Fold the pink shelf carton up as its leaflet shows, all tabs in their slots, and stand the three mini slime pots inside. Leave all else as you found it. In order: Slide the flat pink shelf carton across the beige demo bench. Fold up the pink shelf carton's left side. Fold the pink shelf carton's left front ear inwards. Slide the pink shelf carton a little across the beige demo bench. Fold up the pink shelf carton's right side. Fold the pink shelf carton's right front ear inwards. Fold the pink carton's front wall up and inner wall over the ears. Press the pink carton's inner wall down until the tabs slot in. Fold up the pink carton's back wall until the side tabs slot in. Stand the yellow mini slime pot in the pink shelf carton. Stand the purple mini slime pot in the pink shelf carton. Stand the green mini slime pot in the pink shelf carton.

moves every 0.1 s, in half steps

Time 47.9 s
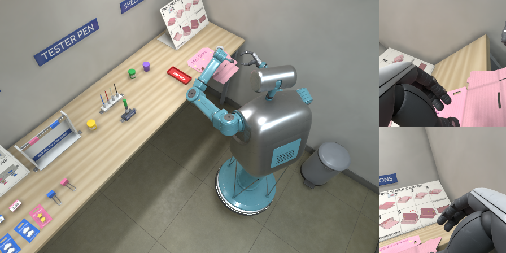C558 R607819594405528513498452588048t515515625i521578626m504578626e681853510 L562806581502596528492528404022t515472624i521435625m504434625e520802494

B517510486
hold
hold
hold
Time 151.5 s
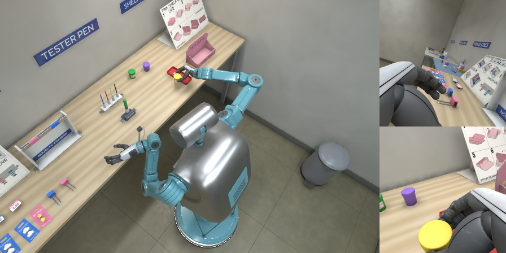C558 R496808538427567489485500599038t514518624i521572626m504571625e606779500 L413800399410537524533521592070t515495624i521411626m504411625e461848370

B507444494
B506451495
B505458496
B504467496
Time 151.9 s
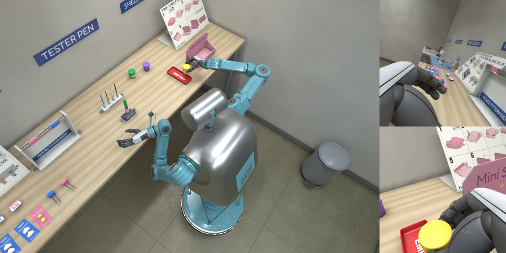C558 R510808558426567490486500599038t514518624i521572626m504571625e619779519 L425800421411537525535521591070t515495624i521411626m504411625e472848391

Rt502514497m501494498 B503477497
B502488499
hold
hold
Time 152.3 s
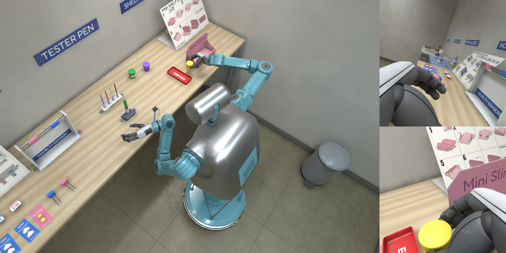C558 R514808564426567490487500599038t514518624i521572626m504571625e623779524 L428800427411537526535521591070t515495624i521411626m504411625e476848398

hold
hold
hold
hold
R507484509
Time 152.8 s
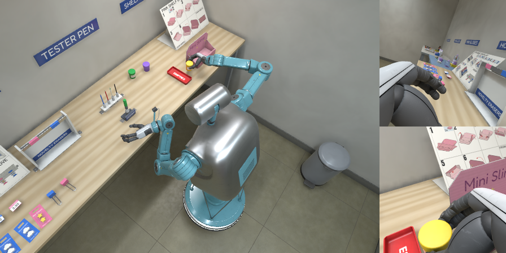C558 R514808564426567490487500599038t514518624i521572626m504571625e623779524 L428800427411537526535521591070t515495624i521411626m504411625e475848397

R513468520
R519458531500502500500
R526458541
R532468552500502500500
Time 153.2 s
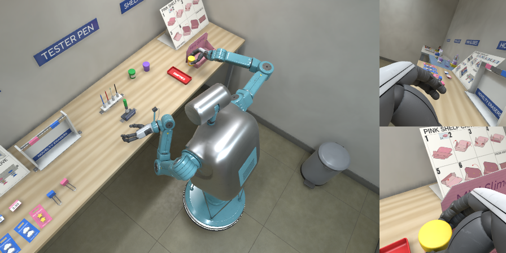C558 R517801570426567491487500599038t514518624i521572626m504571625e624778523 L428800427411537526535521591070t515495624i521411626m504411625e475848398

R537480559
R538494563500502500500
R539500561
R532504552500502500500
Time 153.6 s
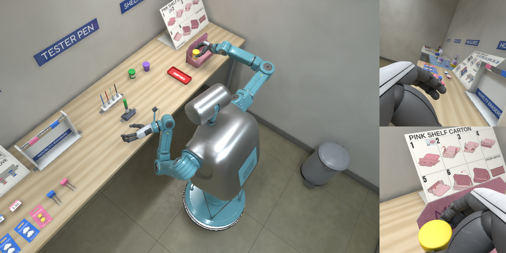C558 R525798583426567491488500599038t514518624i521572626m504571625e624777523 L428800427411537526535521591070t515495624i521411626m504411625e475848398

R526502541
R514500525500502500500
Rt502514498
hold
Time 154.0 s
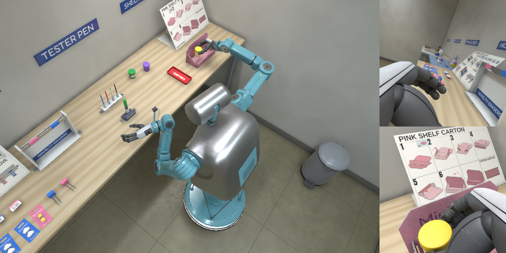C558 R528799588426567492489500599038t515518624i521572626m504571625e624777523 L428800427411537526535521591070t515495624i521411626m504411625e475848398

hold
hold
R495506503
R491514509
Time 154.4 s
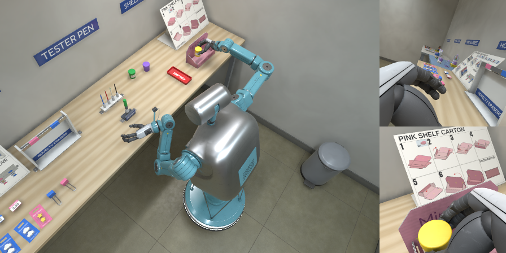C558 R528799589426567492489500599038t515518624i521572626m504571625e624778523 L428800427411537526535521591070t515495624i521411626m504411625e475848398

R486528514
R483538516
R488546512
R495552505
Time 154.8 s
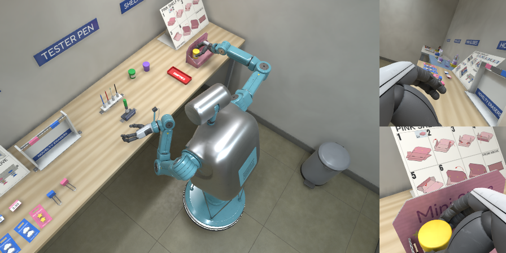C558 R525808592426567492489500599038t515518624i521572626m504571625e621780526 L428800427411537526535521591070t515495624i521411626m504411625e475848398

R498552500
R500548500
R500538500
R500528500
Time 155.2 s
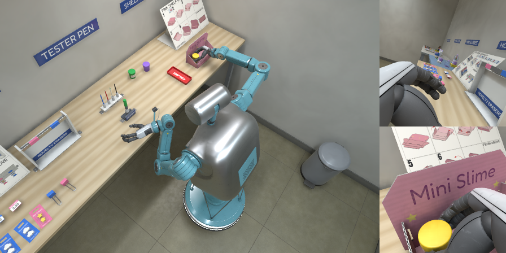C558 R525817592426567492489500599038t515518624i521572626m504571625e620781526 L428800427411537526535521591070t515495624i521411626m504411625e475848398

R500518500
R500510500
hold
hold
R500500500
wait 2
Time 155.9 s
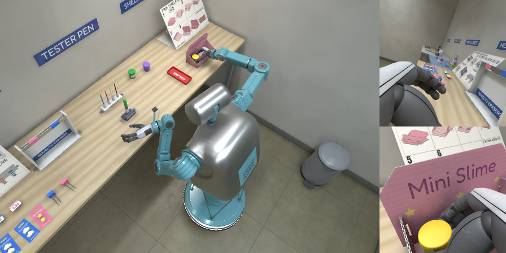C558 R525819592426567492489500599038t515518624i521572626m504571625e620781526 L428800427411537526535521591070t515495624i521411626m504411625e475848398

Rt501507499i500496499m500497499
Rt501500500i500499500m500499500
Rt500499500i500501500m500501500
Rt500499500i500502500m500502500
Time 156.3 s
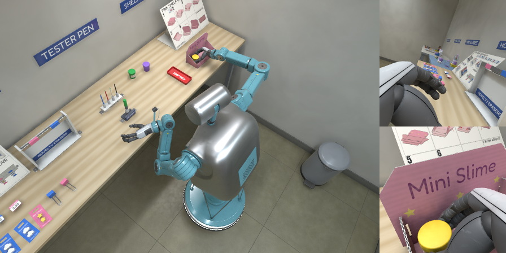C558 R525819592426567492489500599042t515515624i521573626m504572625e620781526 L428800427411537526535521591070t515495624i521411626m504411625e475848398

Rt500499500i500503500m500503500
Rt500498500i500503500m500503500
Rt500493500i500509500m500509500
Rt500495500i500507500
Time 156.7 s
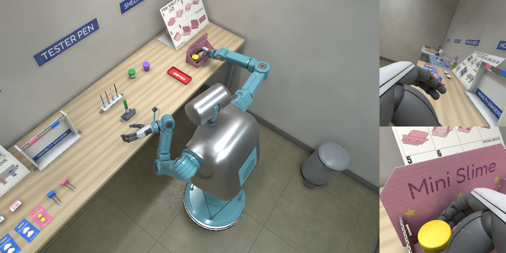C558 R525819592426567492489500599052t515511624i521580626m504578626e620781526 L428800427411537526535521591070t515495624i521411626m504411625e475848398

Rt500498500m500506500
hold
Rt500501500
R500498500
R500490500
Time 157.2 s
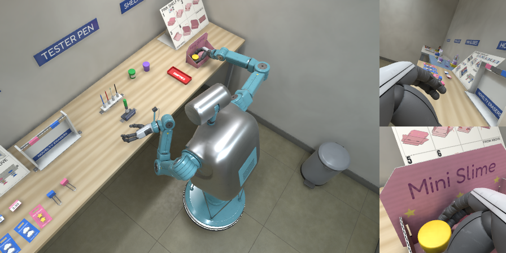C558 R525819592426567492489500599056t515511624i521582626m504582625e620781526 L428800427411537526535521591070t515495624i521411626m504411625e475848398

R500476500
R503464496
R507458493
R518452487
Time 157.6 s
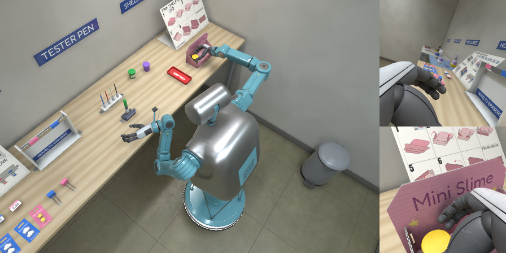C558 R526811591426567492489500599056t515511624i521582626m504582625e621780525 L428800427411537526535521591070t515495624i521411626m504411625e475848398

R530450476
R533452473
R528462476e526480474
R519476485e517490482
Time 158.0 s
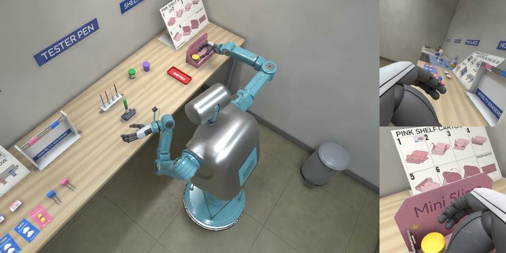C558 R532802586426567492490500599056t515511624i521582626m504582625e627774520 L428800427411537526535521591070t515495624i521411626m504411625e475848398

Re507498493
R502498498
hold
hold
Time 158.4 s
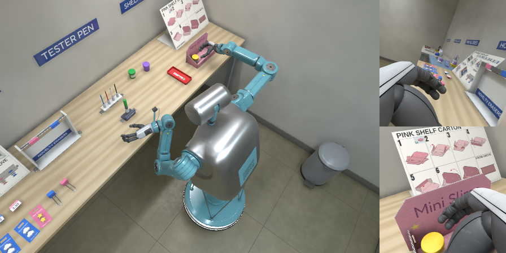C558 R533802585426567492489500599056t515511624i521582626m504582625e628774519 L428800427411537526535521591070t515495624i521411626m504411625e475848398

R487490478500504500500t500498500i500503500m500503500
R475482453500508500500t500492500i500508500m500508500
R460476435500512500500t500488500i500512500m500512500
R447478427500514500500m500509500
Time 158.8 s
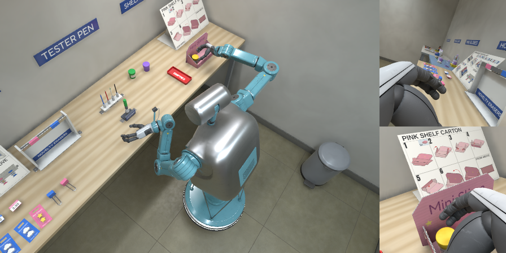C558 R527798575426567497496500600074t515502624i521592626m504592626e629773518 L428800427411537526535521591070t515495624i521411626m504411625e475848398

R433484426500514500500t500495500
R424492431500516500500
R414502444500516500500
R408508457500516500500
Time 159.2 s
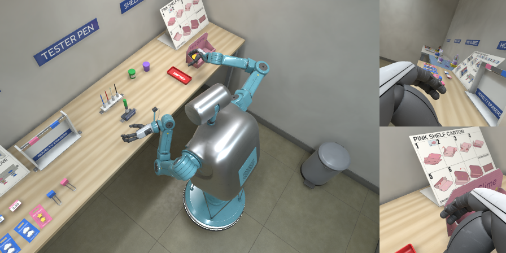C558 R511797562426567505507500600080t515499624i521594626m504594626e618782527 L428800427411537526535521591070t515495624i521411626m504411625e476848398

R402514470500516500500e370580562
R400518478500516500500
R397518487500514500500
R395520495500514500500
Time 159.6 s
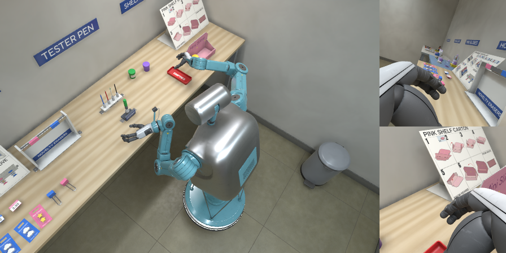C558 R490800559427567513518500598080t515499624i521594626m504594626e590796538 L428800427411537526535521591070t515495624i521411626m504411625e476848397

R396520505500512500500
R397518512500512500500e385518496
R400514518500512500500e392506489
R401510521500510500500e399500484
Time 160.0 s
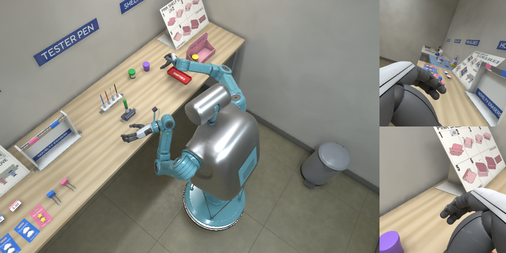C558 R468803562429567520527500596080t515499624i521594626m504594626e565801537 L428800427411537526535521591070t515495624i521411626m504411625e476848398

R416506521500508502500e416498480
R434504518502506502500e436496482
R464502510502504500500
hold
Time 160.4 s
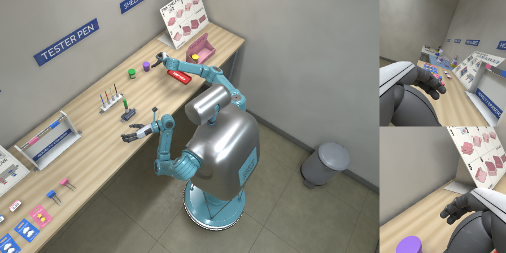C558 R457804564430567523530500595080t515499624i521594626m504594626e551800533 L428800427411537526535521591070t515495624i521411626m504411625e476848397

hold
hold
R493508503t500505500i500496500m500495500
R485516506
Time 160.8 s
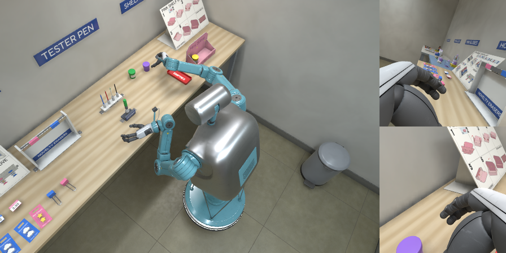C558 R456805565429567523530499595075t515502624i521592626m504592626e550800533 L428800427411537526535521591070t515495624i521411626m504411625e476848397

R472528510t500505500i500496500m500495500
R464536512t500505500i500496500m500495500
R457542513t500505500i500496500m500495500
R457542515t500505500i500496500m500495500
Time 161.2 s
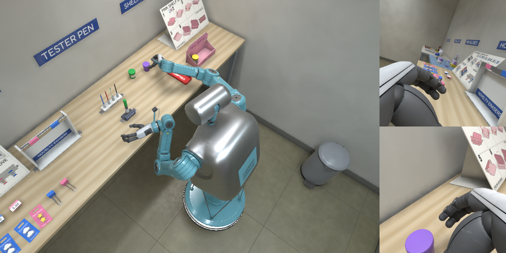C558 R448813568430567523530500595064t515507624i521587626m504586626e545802530 L428800427411537526535521591070t515495624i521411626m504411625e476848397

R462538512t500505500i500496500m500495500
R468534511t500504500i500496500m500495500
R476526508t500504500i500496500m500495500
R483518505t500504500i500496500m500495500
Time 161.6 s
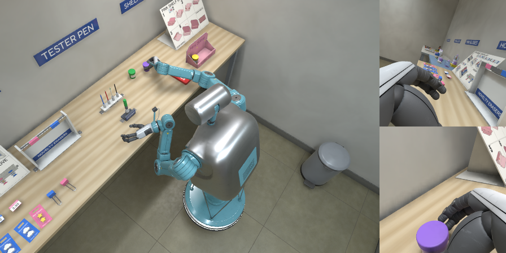C558 R442819570429567523530500595053t515512624i521582626m504579626e539804527 L428800427411537526535521591070t515495624i521411626m504411625e476848397

R491510503t500504500i500495500m500495500
R496504501t500504500i500495500m500494500
Rt500504500i500495500m500494500
Rt500504500i500494500m500494500
